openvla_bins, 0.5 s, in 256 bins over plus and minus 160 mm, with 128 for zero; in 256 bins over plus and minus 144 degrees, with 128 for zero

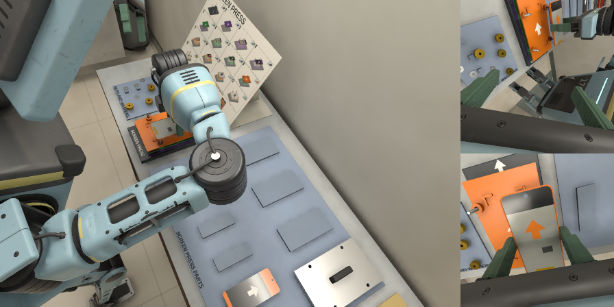R -161 -90 855, -10 54 83, 46 77 -45, 66. L -283 -358 872, 9 98 16, -6 17 -98, 110. Base. Camera 1631, 10 -54 -83

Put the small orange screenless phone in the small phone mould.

112 117 160 128 128 128 146 128 128 128 128 128 128 255 128 128 128
